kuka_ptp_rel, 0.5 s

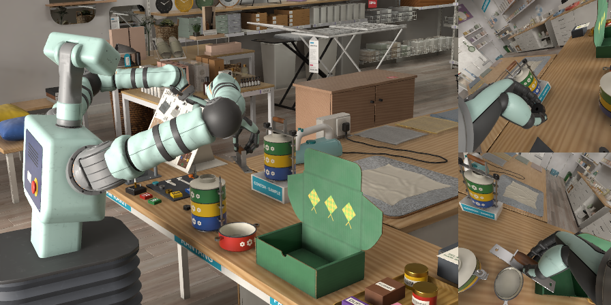R joints 114 63 -82 108 -117 89 -112, 511 -95 293, -14 30 -94, 94 -27 -22, 13, tips 12 25 105, 18 50 106, 4 51 105. L joints 96 86 -78 96 127 -61 31, 562 277 270, -9 -24 -97, -94 34 0, 18, tips 13 -24 104, 18 -54 105, 4 -55 105. Torso joints 220. Base. Camera -291 -1648 812, 42 86 -29, 89 -45 -4

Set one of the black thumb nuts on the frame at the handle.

R: PTP_REL {A1 -0.04, A2 0.01, A3 -0.01, A4 -0.06, A5 0.02, A6 -0.04, A7 -0.06}
R: GRIP(0.0)
L: PTP_REL {A1 0.02, A2 -0.08, A3 -0.01, A4 -0.07, A5 -0.02, A6 -0.02, A7 0.02}
L: GRIP(3.3)
SET_base({forward -34.4, left 3.3, turn_left 14.12})
